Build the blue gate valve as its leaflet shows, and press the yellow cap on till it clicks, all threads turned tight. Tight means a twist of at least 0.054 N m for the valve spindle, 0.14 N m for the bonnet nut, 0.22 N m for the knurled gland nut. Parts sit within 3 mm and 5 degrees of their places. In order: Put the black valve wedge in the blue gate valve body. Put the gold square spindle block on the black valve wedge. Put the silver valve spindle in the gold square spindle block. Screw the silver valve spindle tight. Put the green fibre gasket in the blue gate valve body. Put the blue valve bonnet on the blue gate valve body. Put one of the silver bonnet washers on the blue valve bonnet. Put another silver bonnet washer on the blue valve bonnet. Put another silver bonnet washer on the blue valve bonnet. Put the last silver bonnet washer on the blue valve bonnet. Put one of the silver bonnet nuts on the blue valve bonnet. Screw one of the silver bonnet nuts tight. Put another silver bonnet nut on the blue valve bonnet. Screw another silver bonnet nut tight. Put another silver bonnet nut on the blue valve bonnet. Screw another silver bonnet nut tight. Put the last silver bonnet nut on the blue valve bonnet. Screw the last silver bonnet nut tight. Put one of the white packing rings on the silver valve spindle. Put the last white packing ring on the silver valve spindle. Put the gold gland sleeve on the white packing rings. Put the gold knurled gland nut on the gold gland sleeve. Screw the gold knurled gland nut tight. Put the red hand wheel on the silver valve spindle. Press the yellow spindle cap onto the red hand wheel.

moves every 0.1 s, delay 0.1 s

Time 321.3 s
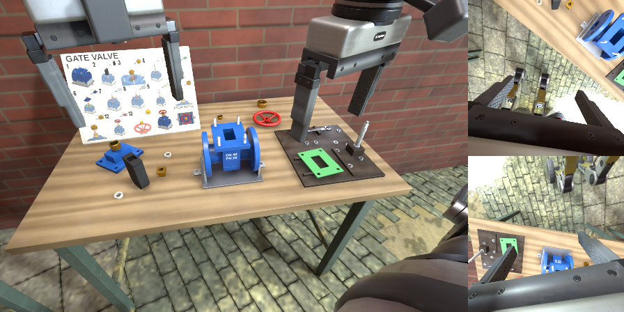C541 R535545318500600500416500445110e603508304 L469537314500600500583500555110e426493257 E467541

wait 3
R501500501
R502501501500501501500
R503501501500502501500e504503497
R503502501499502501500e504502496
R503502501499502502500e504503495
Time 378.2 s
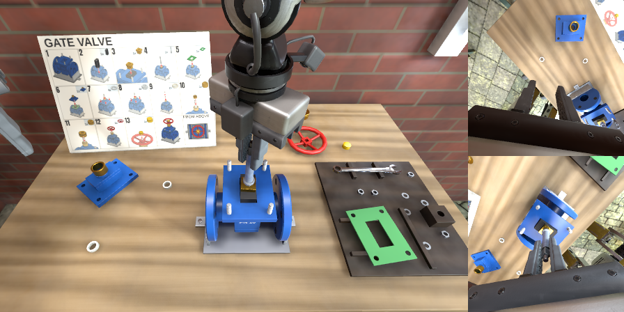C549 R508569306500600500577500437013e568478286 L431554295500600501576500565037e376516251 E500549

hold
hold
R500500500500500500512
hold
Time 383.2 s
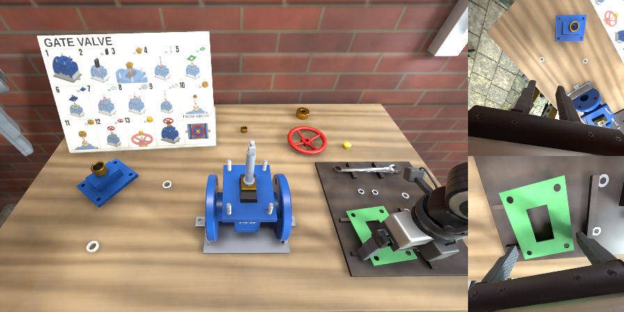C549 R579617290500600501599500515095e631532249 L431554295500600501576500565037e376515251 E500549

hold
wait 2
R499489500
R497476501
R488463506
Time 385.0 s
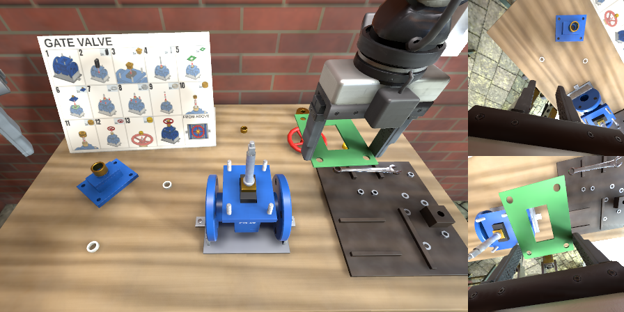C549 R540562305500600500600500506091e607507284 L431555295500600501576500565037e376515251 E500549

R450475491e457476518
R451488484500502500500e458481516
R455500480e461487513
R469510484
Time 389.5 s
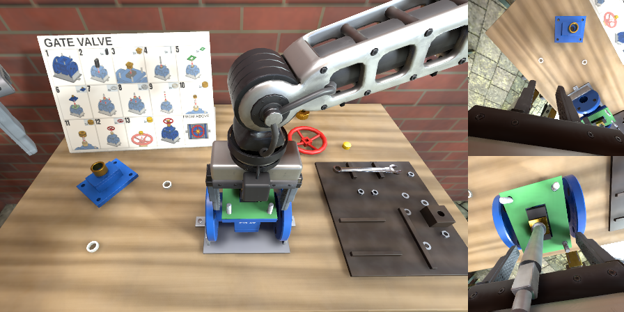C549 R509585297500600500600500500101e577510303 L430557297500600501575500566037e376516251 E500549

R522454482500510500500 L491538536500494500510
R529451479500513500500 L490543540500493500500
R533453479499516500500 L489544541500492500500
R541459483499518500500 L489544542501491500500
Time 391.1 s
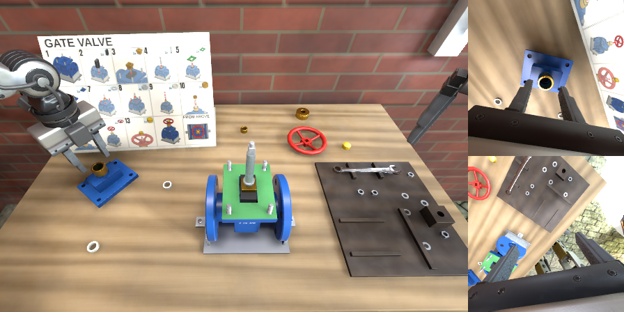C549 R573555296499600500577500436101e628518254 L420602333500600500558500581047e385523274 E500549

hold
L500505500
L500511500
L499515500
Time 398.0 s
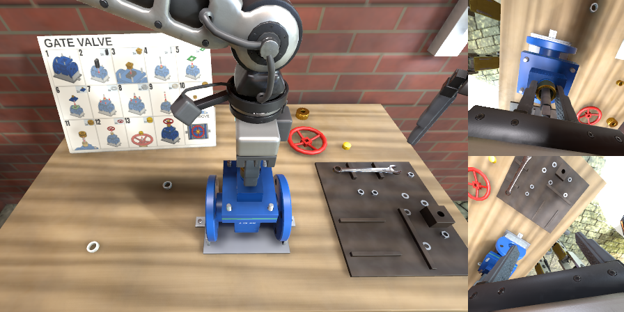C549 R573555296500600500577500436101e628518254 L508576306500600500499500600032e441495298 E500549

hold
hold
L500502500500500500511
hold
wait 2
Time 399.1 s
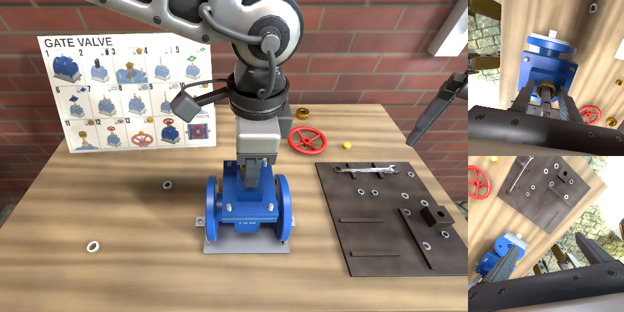C549 R574557298500600500581500441101e629519254 L508573307500600500498500600043e441495298 E500549

R524536519500460500460 L462472495500494500500e460483482
R524538520500453500460 L449479493500491500500e449486478
R524536519501450500460 L443487492500489500500e445494475
R523534518501450500460 L440491492499487500500e443500472
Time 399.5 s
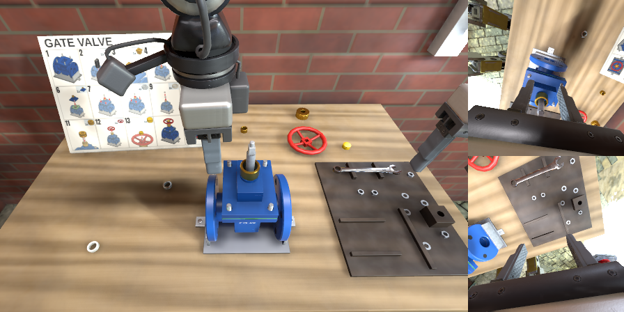C549 R583570305500600499599500488071e630524251 L494564305500600501490499600043e426489291 E500549

R522533517501450500466 L440492492499486500500e444504467
R521532517501449500500 L440492491500486501500
R521533518501449500500e498501505 L440493491500486501500
R522534519501449499500 L440492492500486501500
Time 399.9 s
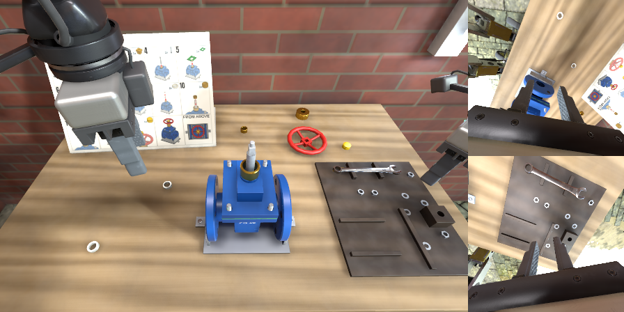C549 R593587313499600500575501566027e630527251 L465559300501600501468500595043e401491277 E500549

R523536519501450499500 L441492493499487501500
R523541518500454500500 L443493492499489501500
R521541516500461500500 L447494493500492501500
R513533511501475500500 L458495494500495501500e481525470
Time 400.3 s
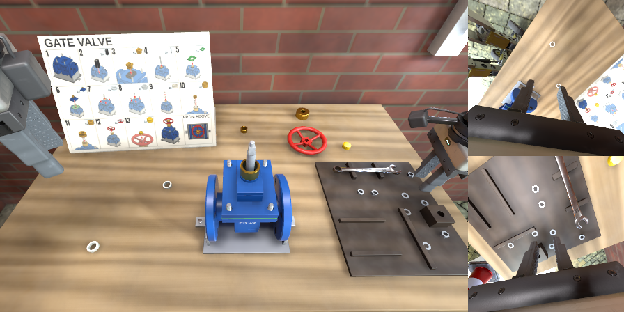C549 R603604321500600499515501599027e629528256 L441556296501600500452500588043e382502258 E500549

R506524505501489500500 L471496496
R503513502 L486498499
R501504501500499500500 L495500500
hold
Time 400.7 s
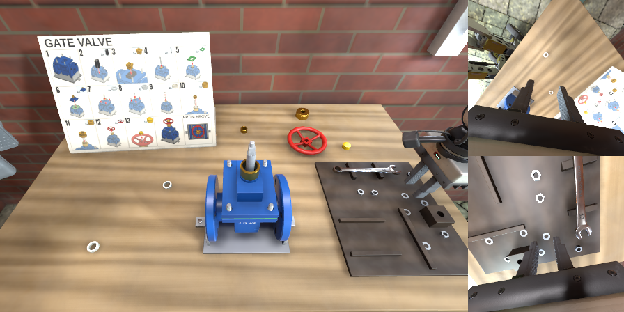C549 R606612323500600500499500600027e628530260 L431555295501600500449500586043e376511248 E500549

R499499500 L500500500
hold
hold
L500500501
hold
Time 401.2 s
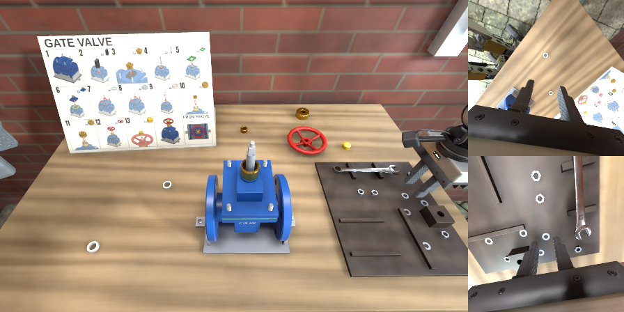C549 R606612323500600500498500600027e627530260 L431555295500600500449500586043e376511249 E500549

hold
hold
R500505500
R500510500
R500513500
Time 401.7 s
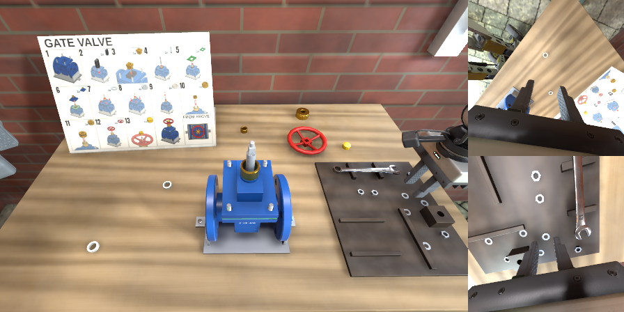C549 R606613323500600500499500600027e627530260 L431555295500600500449500586043e377511249 E500549

R501514500
R500512500
R500510500
R500507500
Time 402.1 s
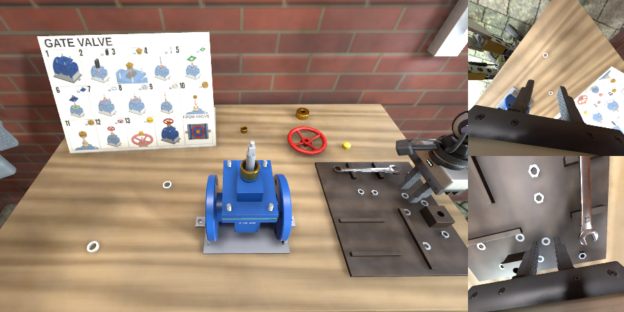C549 R606619323500600500499500600027e627532262 L431555295500600500449500586043e377511249 E500549

R500505500
hold
hold
R500502500500500500484
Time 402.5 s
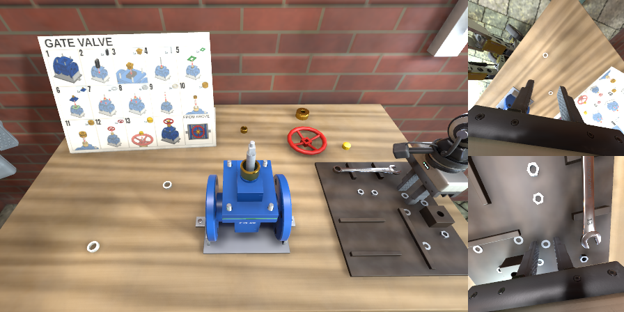C549 R606620323500600500499500600027e626532263 L431555295500600500449500586043e377511249 E500549

hold
hold
hold
hold
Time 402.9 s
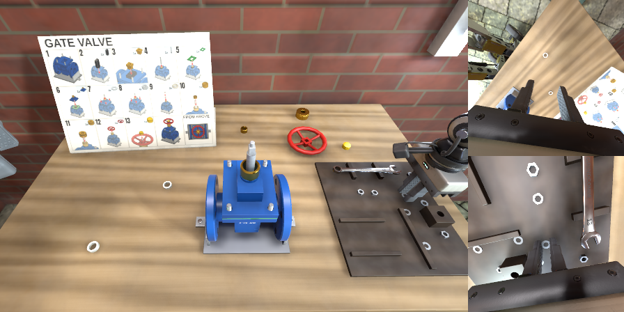C549 R606620324500600500498500600014e626532263 L431555295500600500449500586043e377511249 E500549

hold
R498490499
R492478499500499500500
R475470499500497500500e500489499 Le500500500
R458469498500494500500
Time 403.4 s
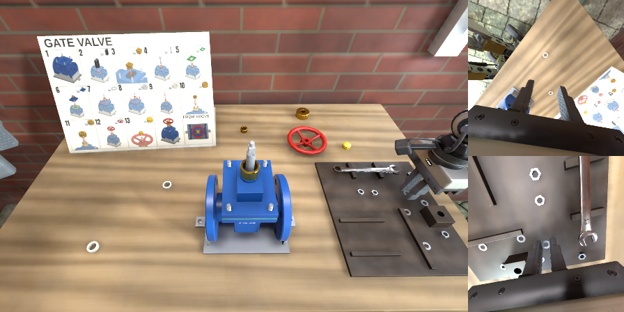C549 R604616323500600500498500600014e627531261 L431555295500600500449500586043e376511249 E500549

R448472498500492500500
R445475497500491500500
R443477497500489500500
R443477497499488501500e483488529
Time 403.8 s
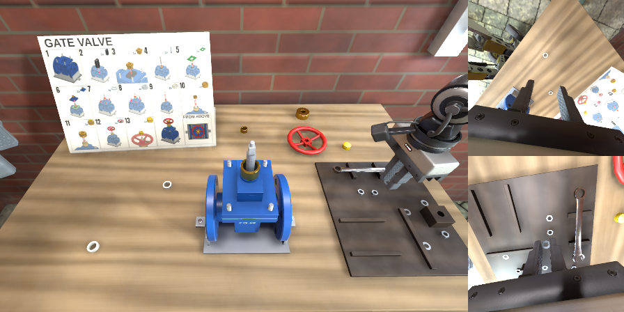C549 R584604322500600501487499599014e625527266 L431555295500600500449500586043e377511249 E500549

R443477497499488501500e478484532
R443477498500488500500
R443478497500488500500
R443477497500489501500
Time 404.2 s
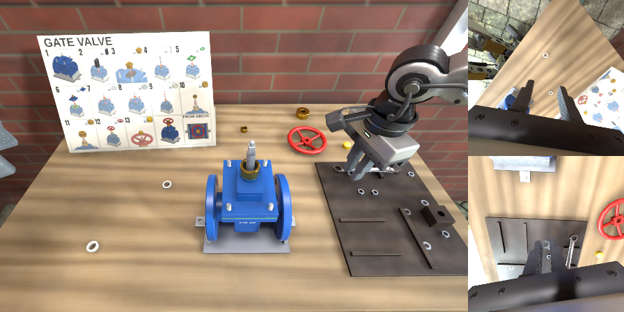C549 R559593321500600500469500595014e616521280 L431554295500600500449500586043e377511249 E500549

R443477497500489501500
R444477498500490500500
R445478498500492500500e459484526
R449480498500494500500e458485522
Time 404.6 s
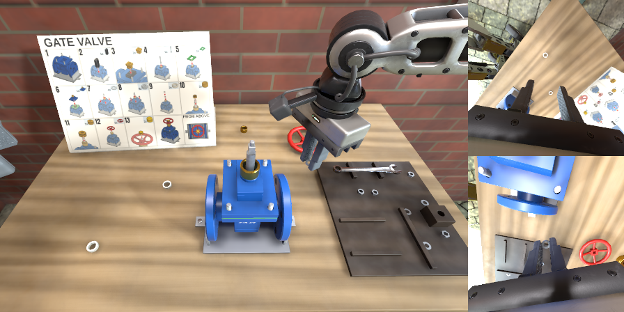C549 R535583319500600500454500589014e600515293 L431554295500600500449500586043e377511249 E500549

R460485498500496501500e467490515
R474490499
R488495500
R496498500
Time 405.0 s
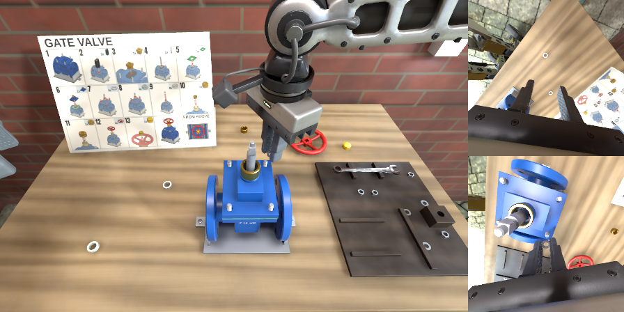C549 R517577318500600500449500586014e586511300 L431555295500600500449500586043e377511249 E500549

hold
hold
R500505500
R500509500
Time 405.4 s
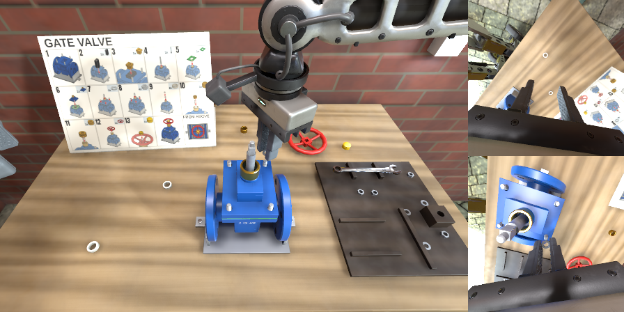C549 R516576318500600500449500586014e585511300 L431555295500600500449500586043e377511249 E500549

R500512500
R500512500
R500510500
R500508500
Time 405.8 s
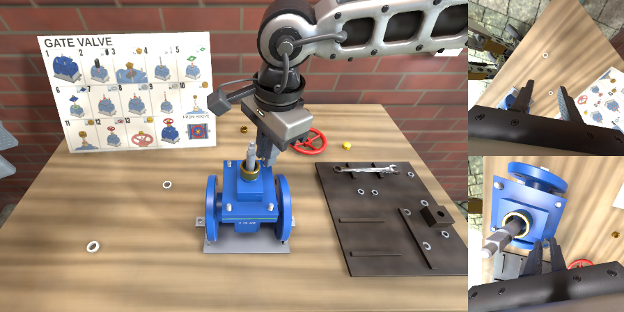C549 R516581318500600500449500586014e585513301 L431555295500600500449500586043e377511249 E500549

R500508500
R500508500
R500505500
hold
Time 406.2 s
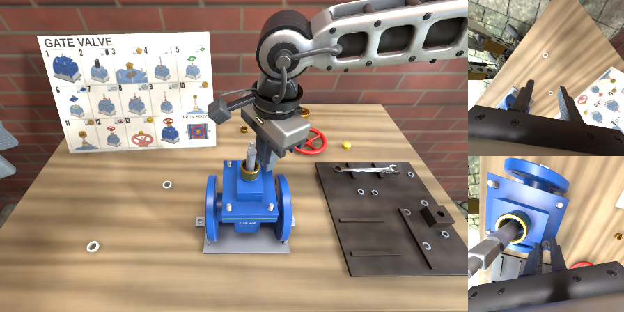C549 R516585318500600500449500586014e585515301 L431555295500600500449500586043e377511249 E500549

hold
hold
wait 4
R500500500500500500510
R500500500500500500509
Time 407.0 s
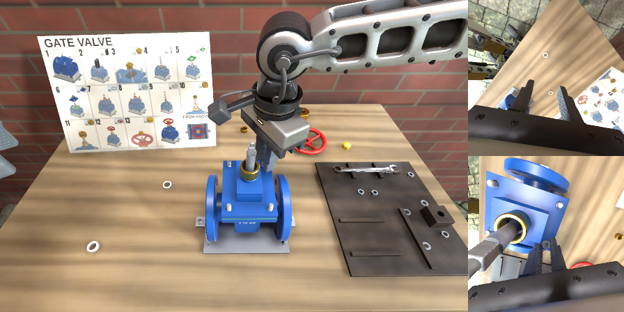C549 R516585318500600500449500586014e585515301 L431555295500600500449500586043e377511249 E500549

hold
hold
hold
hold
hold
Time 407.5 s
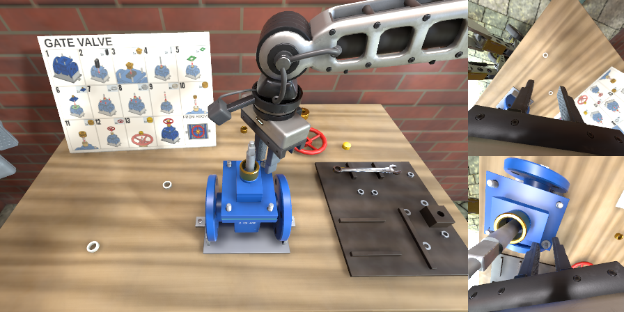C549 R516585318500600500449500586023e585515301 L431555295500600500449500586043e377511249 E500549

hold
hold
hold
hold
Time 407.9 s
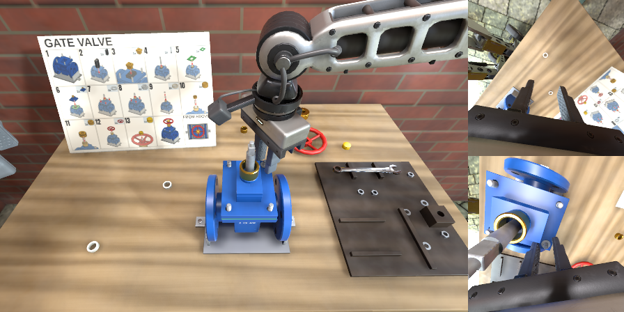C549 R516585318500600500449500586023e585515301 L431555295500600500449500586043e377511249 E500549

hold
hold
hold
hold
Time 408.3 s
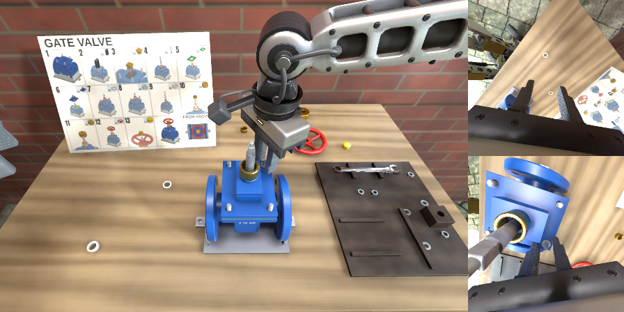C549 R516585318500600500449500586023e585515301 L431555295500600500449500586043e377511249 E500549

hold
hold
hold
hold
R505492499
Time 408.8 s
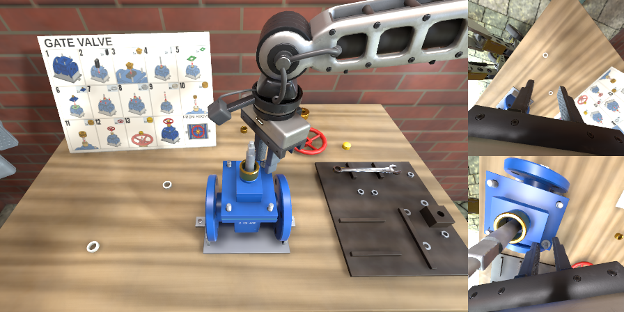C549 R516585318500600500449500586023e585515301 L431555295500600500449500586043e377511249 E500549

R513486499500501500500
R530493498500502500500
R546505497500503500504
R555513496500504500500e544507473
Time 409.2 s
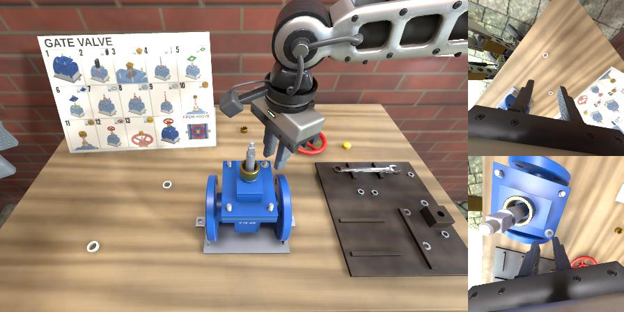C549 R523581318500600500450500587023e591514298 L431555295500600500449500586043e377511249 E500549

R556516496500505500500e543508469
R555517496500505499500
R555518495500506499500
R555519495500506500500
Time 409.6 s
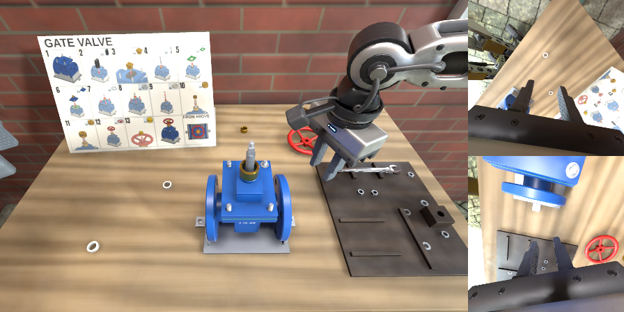C549 R546588316500600501456499590027e610518285 L431555295500600500449500586043e377511249 E500549

R555518496499506500500
R555518496499506499500
R555518496500506499500
R555518496500505500500
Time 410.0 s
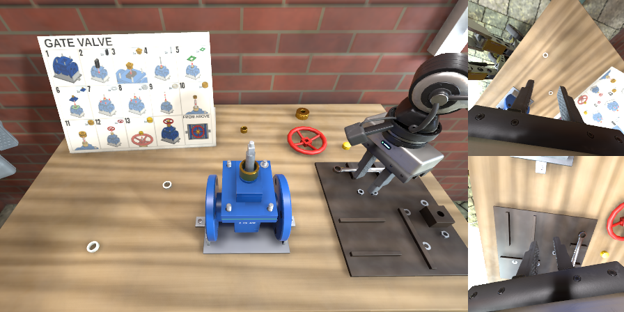C549 R570596315500600500464500593027e623524269 L431555295500600500449500586043e376511249 E500549

R554518496500505500500
R550521496500504499500
R544524497500503499500
R529523498
